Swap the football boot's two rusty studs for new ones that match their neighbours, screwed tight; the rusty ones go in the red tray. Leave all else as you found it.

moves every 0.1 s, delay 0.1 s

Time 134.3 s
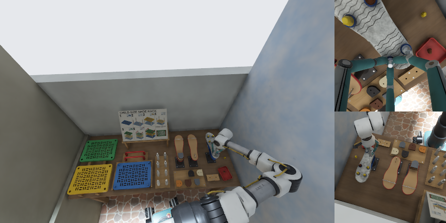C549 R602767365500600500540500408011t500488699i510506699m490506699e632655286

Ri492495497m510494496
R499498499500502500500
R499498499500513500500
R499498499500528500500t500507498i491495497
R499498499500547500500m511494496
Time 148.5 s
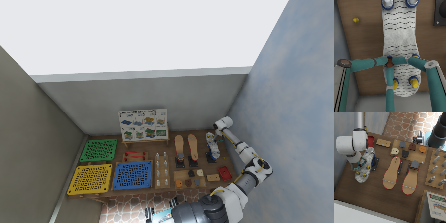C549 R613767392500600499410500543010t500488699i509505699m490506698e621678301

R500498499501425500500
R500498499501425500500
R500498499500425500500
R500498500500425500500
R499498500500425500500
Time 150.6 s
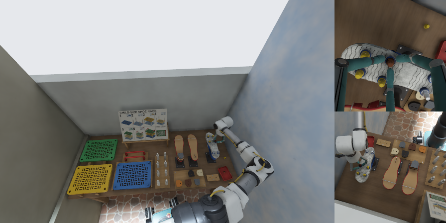C549 R613767393500600500481500402025t500481699i517510699m484509699e622676302

R499498498500574499500
R499498498500574499500
R499498499500574500500
R499498499500574500500
R499499498500574500500e498503502
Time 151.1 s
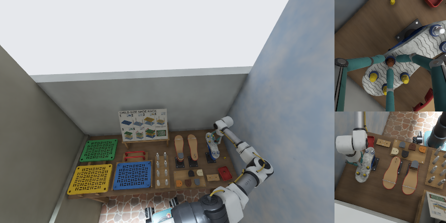C549 R613766393500600500405500469026t500481699i517510699m483509700e622677301

R499499498500574500500
R499498499500574500500
R499498499500574500500
R499498499500574500500
R500498498500574500500
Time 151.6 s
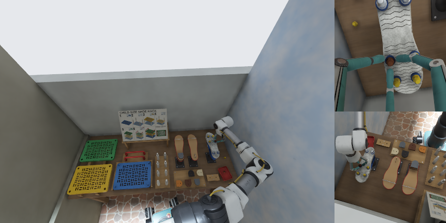C549 R613766393500600500428500569026t500481699i517510699m483509700e621678301

R500498498500574500500
R499498498500574500500
R499498498500574500500
R499498499500574500500e498502502
R499499498500574500500
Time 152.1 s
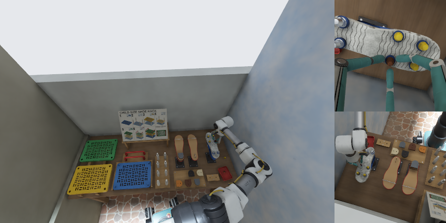C549 R613766393500600500527500596026t500481699i517510699m483509700e621680301

R499498499500574499500
R499499498500574500500
R499500498500574500500
R499501498500574500500
R499501499500574500500
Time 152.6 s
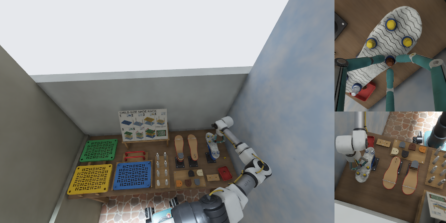C549 R613766393500600500598500521026t500481699i517510699m483509700e621681301

R499501499500564499500t500505500i496497500m505498500
R499500499500545499500
R499499498500526500500t500505500i496497500m504498500
Rt500505500i496498500m504498500
Rt500503499i496498499m504497499
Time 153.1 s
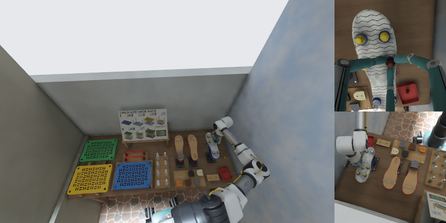C549 R613767393500600500582500443016t500486699i513507699m488507700e620683301

Rt500507497i491495496m510494496
Rt500511496i486492494m514492494
Ri487493495
R499497499500498499500t500509497
R499497499501487499500
R499497499501472500500
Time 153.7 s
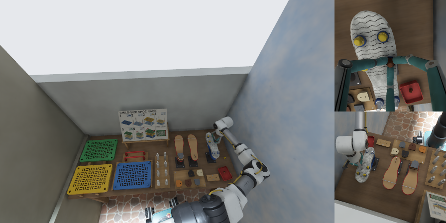C549 R613767392500600500580500440010t500489699i510506699m490506699e620684300

R500497498500453500500
R500497498500439500500i489492496
R499497498500431500500
R499497499500427500500e500494503
R499497499500426500500
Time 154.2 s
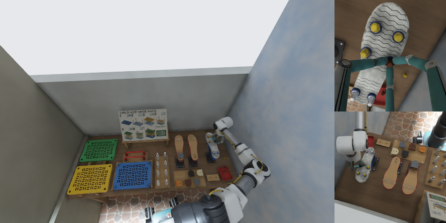C549 R613767392500600500600500502010t500489699i509506699m490505699e620682300

R500498499500426500500
R499498498500426500500
R500498498500426500500i490492495m514494495
R499497498500425500500
R499497499500425500500
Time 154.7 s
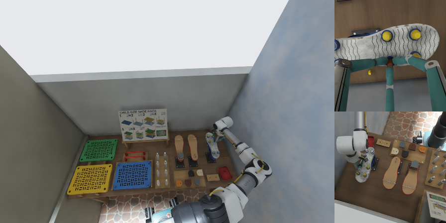C549 R613767393500600500545500589010t500488699i510506699m490505699e621680301

R499497499500425500500
R499498498500426500500
R499498498500426500500
R499497498500426500500
R500497499500426500500
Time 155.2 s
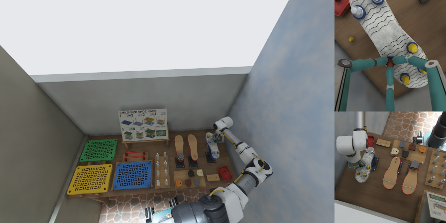C549 R613767393500600500442500581010t500488699i510505699m490505699e621679301

R500497499500426500500
R499498499500426500500e498498503
R499498498500425500500
R499497498500425500500
R499497498500425500500i489491495m513494495
